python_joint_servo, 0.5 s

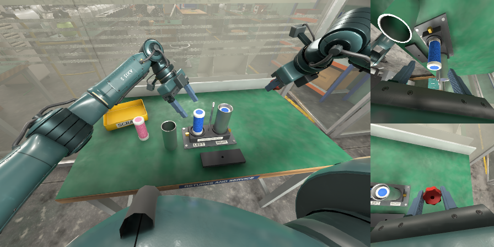R joints -34 92 54 124 -107 83 -158, 434 -418 249, 58 -19 -80, 12 -94 31, 41. L joints 77 -5 -58 54 -86 94 104, 484 -130 173, -32 -50 -80, 76 -65 10, 82. Torso joints 320. Base. Head -14 45. Camera 108 -20 471, 69 -17 -70, -24 -97 0
right.servo_j([-0.593, 1.604, 0.940, 2.172, -1.875, 1.452, -2.750])
right.gripper.move(0.041)
left.servo_j([1.351, -0.087, -1.010, 0.934, -1.503, 1.642, 1.821])
left.gripper.move(0.082)
torso.move(0.320)
base.move(0.000, 0.000, 0.000)
head.move(-0.245, 0.782)

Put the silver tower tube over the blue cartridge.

right.gripper.move(0.029)
left.servo_j([1.352, -0.003, -1.057, 1.131, -1.568, 1.640, 1.599])
